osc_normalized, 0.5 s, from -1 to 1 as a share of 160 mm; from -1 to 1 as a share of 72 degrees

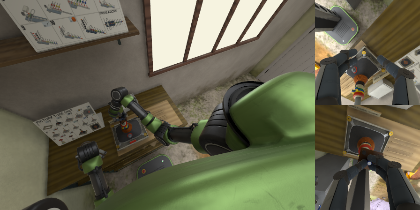R 489 69 1122, 0 -1 -100, 37 -93 0, 0, tips 0 -8 145, 12 9 146, -12 9 147. L 349 271 1073, 0 0 -100, 76 65 0, 46, tips 0 31 145, 12 -31 147, -12 -31 146. Base. Camera 95 -28 1820, 47 -23 -85, -43 -90 0

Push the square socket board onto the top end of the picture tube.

[-0.004, 0.026, -0.062, 0.003, -0.002, -0.005, 0.99, 0.000, 0.000, 0.000, 0.000, 0.000, 0.000, 0.000, 0.000, 0.000, 0.000, 0.000, 0.000, 0.000, 0.000, 0.000, 0.28, 0.000, 0.000, 0.000, 0.000, 0.000, 0.000, 0.000, 0.000, 0.000, 0.000, 0.000, 0.000]
